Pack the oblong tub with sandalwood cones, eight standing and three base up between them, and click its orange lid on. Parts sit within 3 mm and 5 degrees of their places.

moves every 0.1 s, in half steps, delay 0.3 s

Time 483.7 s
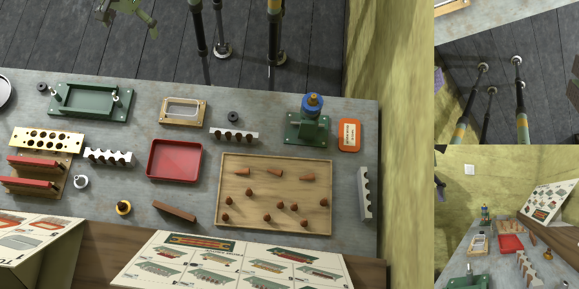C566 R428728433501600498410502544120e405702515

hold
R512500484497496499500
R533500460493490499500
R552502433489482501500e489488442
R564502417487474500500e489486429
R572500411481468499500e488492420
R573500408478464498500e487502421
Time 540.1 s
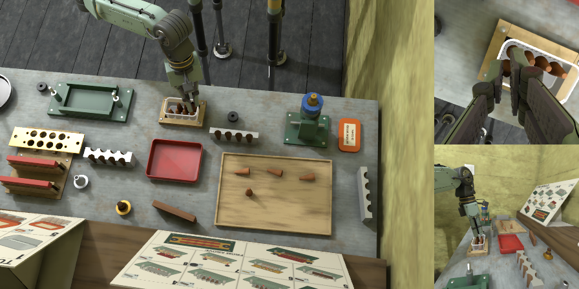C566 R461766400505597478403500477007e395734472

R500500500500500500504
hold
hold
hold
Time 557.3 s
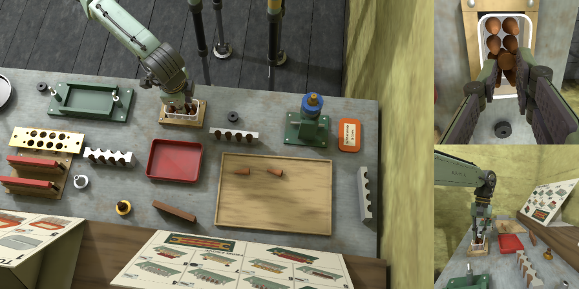C566 R455766399501599513515487598022e400714463

R500480500
R513466491
R534456475498502501500e520470469
R557464458496504500500e530466447
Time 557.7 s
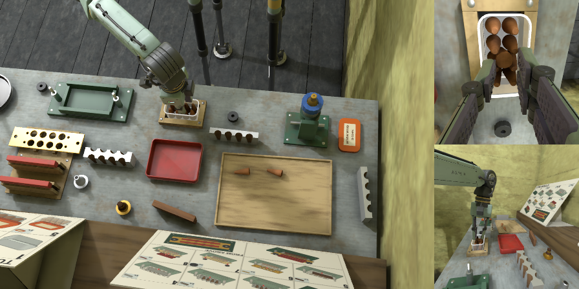C566 R455765399501599513515487598023e400714463

R575482446494506501500e538474432
R588498436492508502500e545482419
R589504433490510503500e548484421
R591502432489510501500e554484423
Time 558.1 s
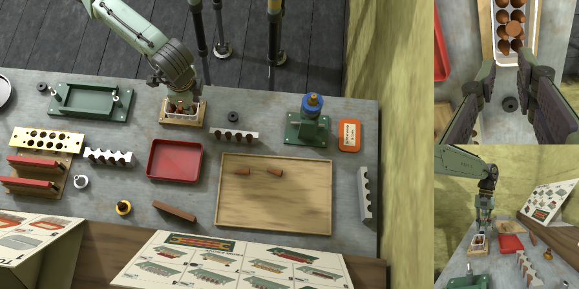C566 R463758393501599511517489598023e404709457

R587502434489510501500e556494424
R591502432489510501500e557518417
R590504435489510501500e560522422
R590504435489510501500e570510428
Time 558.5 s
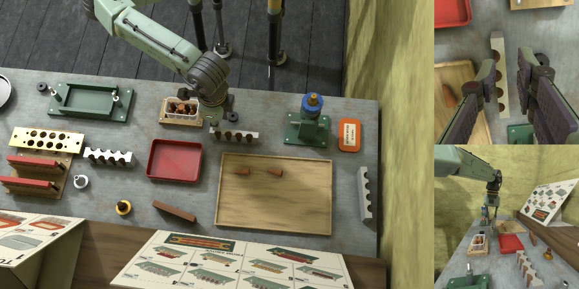C566 R482758379500600505524495597023e415705440

R589502433489510501500e575500437
R587504434489508501500e577494445
R586510435489508501500
R576516443491506500500
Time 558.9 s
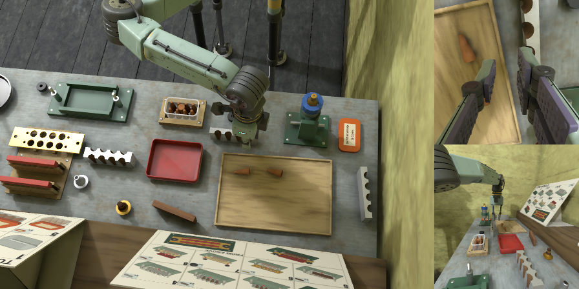C566 R500759366499600499531502595023e429708424

R559520454493504499500
R537518471
R517510486497502499500
hold
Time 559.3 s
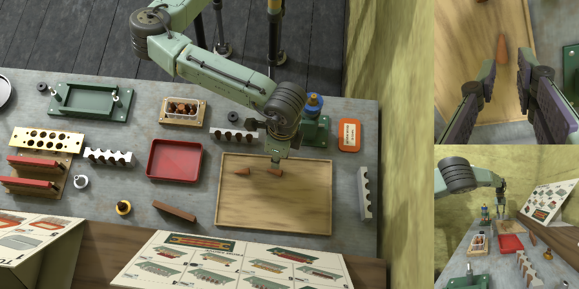C566 R517761354498600493536507593023e445708413

hold
hold
R499518498500500500503e498502501
R498536496e496512497
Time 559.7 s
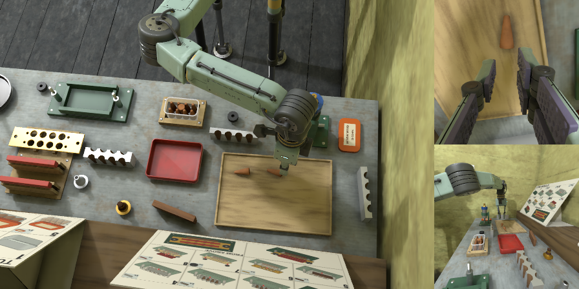C566 R521763351498600492537508593023e450710410

R498546496e495518496
R498546496500498500500e494520497
R499540498
R499530498
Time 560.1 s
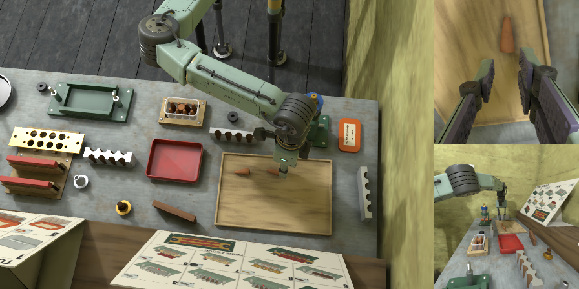C566 R521767351498600492537508593026e450711410

R500516500
R500506500
hold
hold
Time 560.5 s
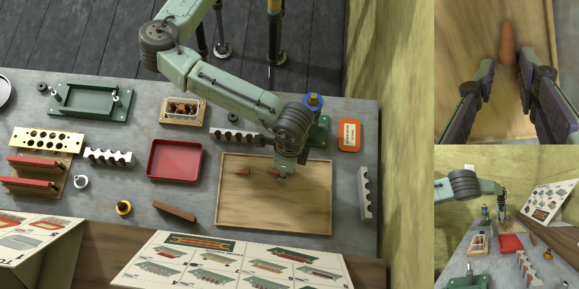C566 R520775350498600492536508593026e449715409

R500500500500500500492
hold
hold
hold
R500494500
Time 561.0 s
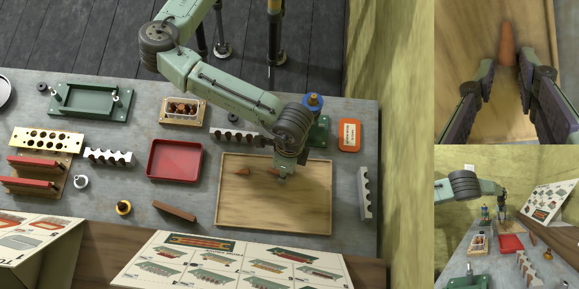C566 R520775350498600492536508593024e449715409

R498468501499500498500
R494438506498498496500
R479428525498496492500e465468528
R461436546500492487500e435472544
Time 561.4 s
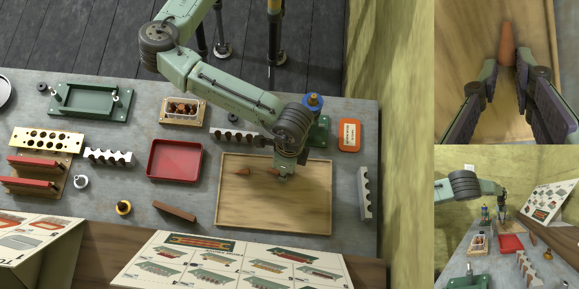C566 R520775350498600492536508593019e449715409

R444460565500490484500
R435482574499490482500
R432498580500488479500e392530577
R432500580500488479500e398534585
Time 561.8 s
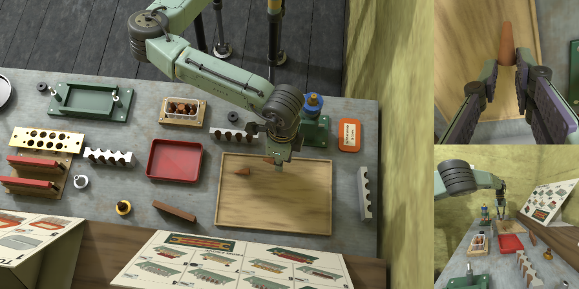C566 R516762355504599491534507594019e442710414

R432498580500488479500e406542590
R430498581500488479500e413552595
R430500581502488478500e422558599
R434506579501488481500e434562600
